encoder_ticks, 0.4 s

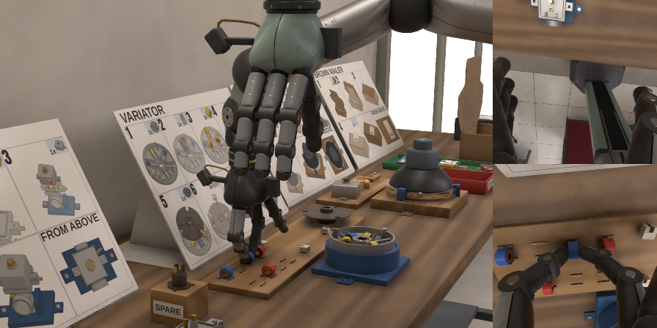R joints 103 9 -126 68 -65 22 -118, 635 -116 898, 1 -6 -100, -2 -100 6, 9, tips 0 -15 145, 23 100 132, 0 11 146, -23 100 132. L joints -22 137 46 125 -72 41 -111, 414 255 1152, 0 0 -100, 0 -100 0, 126, tips 0 76 145, 23 -74 147, 0 -74 147, -23 -74 147. Torso joints 732. Base. Camera 110 1018 1309, 41 -89 -21, -91 -42 0
3224,2146,613,2825,1305,2301,700,9,0,-15,145,23,100,132,0,11,146,-23,100,132,1795,3603,2571,3468,1224,2520,789,126,0,76,145,23,-74,147,0,-74,147,-23,-74,147,732,0,0,2048

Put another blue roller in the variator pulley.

3255,2157,623,2852,1285,2312,698,0,0,-9,143,23,92,138,0,3,143,-23,93,137,1796,3603,2571,3469,1224,2520,790,126,0,76,145,23,-74,147,0,-74,147,-23,-74,147,732,0,0,2048
